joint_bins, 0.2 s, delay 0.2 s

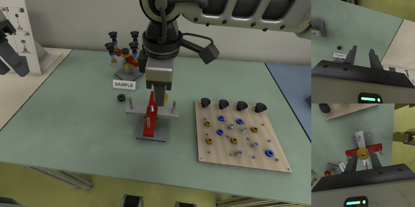R joints 98 11 -88 102 -81 93 1, 359 25 979, -1 -1 -100, -100 0 1, 36. L joints 109 80 -84 119 -75 110 -139, 330 349 1052, 0 0 -100, 1 100 0, 37. Torso joints 380. Base. Camera 115 9 1247, 62 7 -78, 12 -99 0

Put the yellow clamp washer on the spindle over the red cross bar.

126 127 126 127 126 126 128 61 128 128 128 128 128 128 128 87 128 128 128 128
